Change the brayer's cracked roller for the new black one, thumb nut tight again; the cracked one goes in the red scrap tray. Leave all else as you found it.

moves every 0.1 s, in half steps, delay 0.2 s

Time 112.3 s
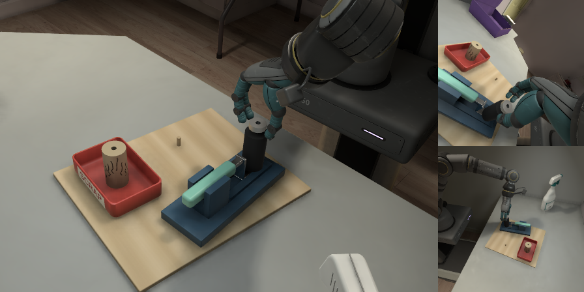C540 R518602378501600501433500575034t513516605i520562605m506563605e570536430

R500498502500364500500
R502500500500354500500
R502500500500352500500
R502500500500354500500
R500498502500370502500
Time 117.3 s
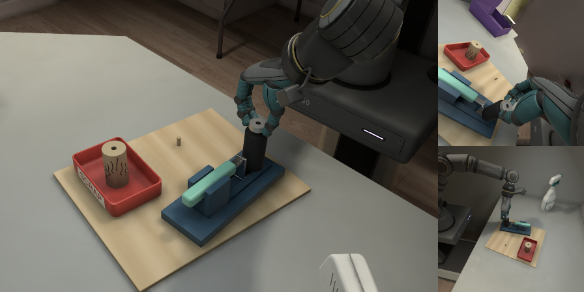C540 R518602378501600501438500578020t512522604i520555605m505554605e570537428

hold
Rt501496500
hold
hold
hold
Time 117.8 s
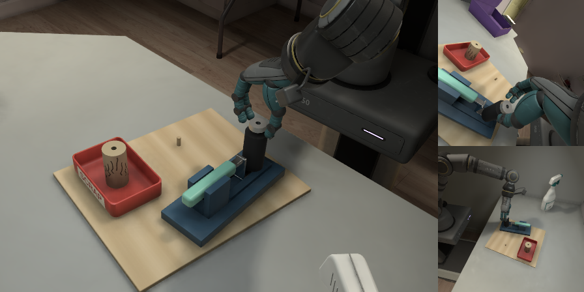C540 R518602378501600501437500578033t512516604i520562605m505562605e570537428

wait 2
R500500500500478500500
R500500500500450500500
R500500502500412500500
R500498502500384500500
R500498500500364500500
R500498500500354500500
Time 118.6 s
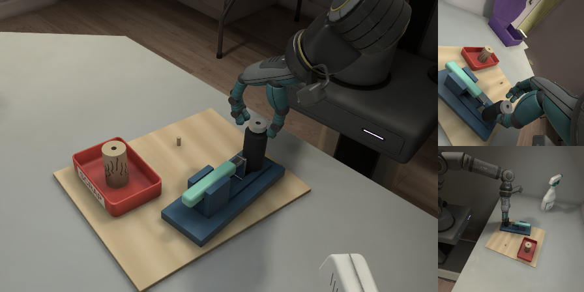C540 R518602378501600501417500556034t513515604i520562605m505563606e571534432

R502500500500352500500
R502500500500354500500
R502500500498370500500
R498498500498388500500
R496498501498404502500
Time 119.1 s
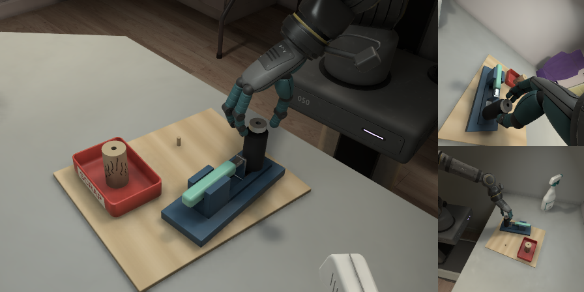C540 R519603378501600502412502453034t513515604i520562605m505563606e574526456

R496498501498410502500
R496496501498414502500
R496496499498414502500
R496498497498410502500
R499498496498392500500
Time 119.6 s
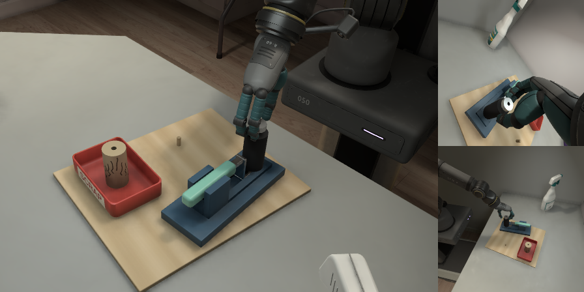C540 R519602379500600502457501410034t513515604i520562605m505563606e573526459

R499496496498372500500
R499496496496356499500
R498496498496350499500
R498498498496350499500
R500500500498356498500t500504500i500497500m500496500e430564406
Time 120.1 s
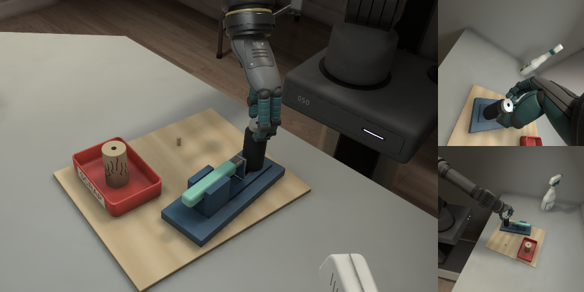C540 R518602378498600501540501408034t513515604i520562605m505563606e565530445

R500502502498376498500t500510500i500491500m500494500
R500502502500402498500t500505500i500493500
R500500502500440498500t500505500i500495500m500494500
R500500502500476498500t500504500i500496500m500495500
R500500502500514498500i500497500
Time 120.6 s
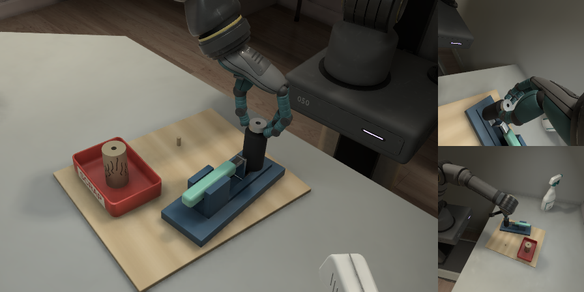C540 R518602378499600499593500462022t513522605i520556605m505557606e555539432

R500500502500550500500t500504499i500498499m500498499
R500498500500588500500t500511496i499495498m500495497
R500498500500620500500t501516494i499493497m499492496
R500498500500638500500t501510497i499495499m499495498
R500498502500646500500t502510497m500494498
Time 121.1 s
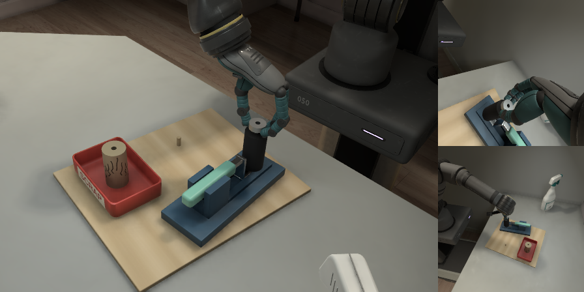C540 R518602378499600499581500442017t513524604i520554605m506554605e556538434

R500498502500646500500t502512496i499494498m500493497
R498500502500642500500t502515496i499493498m500492497
R498500502498626502500
R498498500498608502500
R498498500498592502500
